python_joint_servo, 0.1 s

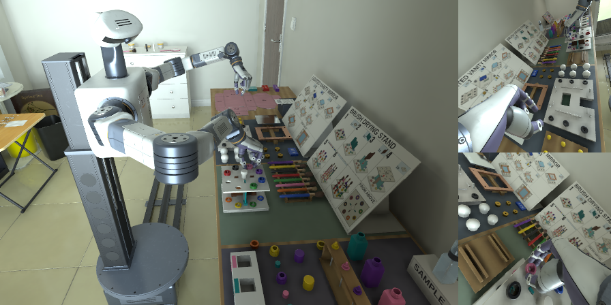R joints 100 52 -105 124 -121 60 -118, 507 -141 108, 0 -1 -100, 94 35 -1, 20, tips 16 28 125, 24 62 126, 7 64 126, -10 42 57, -22 41 52. L joints 78 73 -62 82 115 -82 -34, 526 407 200, -15 -14 -98, -67 74 0, 8, tips 15 -30 125, 16 -63 125, 6 -44 75, -10 -40 66, -22 -39 59. Torso joints 580. Base. Camera 370 -1020 680, 6 86 -51, 100 -7 -1
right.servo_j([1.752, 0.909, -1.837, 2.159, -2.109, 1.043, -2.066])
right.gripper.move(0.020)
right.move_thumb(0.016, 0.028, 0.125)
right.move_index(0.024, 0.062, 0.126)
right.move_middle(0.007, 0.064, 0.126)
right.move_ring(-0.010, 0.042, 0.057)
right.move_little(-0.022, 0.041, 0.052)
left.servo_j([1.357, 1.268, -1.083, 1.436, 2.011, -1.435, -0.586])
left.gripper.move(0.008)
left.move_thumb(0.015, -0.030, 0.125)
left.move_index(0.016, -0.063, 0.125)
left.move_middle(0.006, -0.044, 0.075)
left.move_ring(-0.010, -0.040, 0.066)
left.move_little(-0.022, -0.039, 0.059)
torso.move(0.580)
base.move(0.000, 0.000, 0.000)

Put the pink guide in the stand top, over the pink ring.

right.servo_j([1.751, 0.909, -1.837, 2.159, -2.110, 1.042, -2.065])
right.gripper.move(0.026)
right.move_thumb(0.016, 0.024, 0.125)
right.move_index(0.024, 0.066, 0.126)
right.move_middle(0.007, 0.069, 0.126)
right.move_ring(-0.009, 0.041, 0.057)
right.move_little(-0.021, 0.041, 0.052)
left.gripper.move(0.009)
left.move_index(0.015, -0.064, 0.126)
left.move_little(-0.021, -0.039, 0.058)
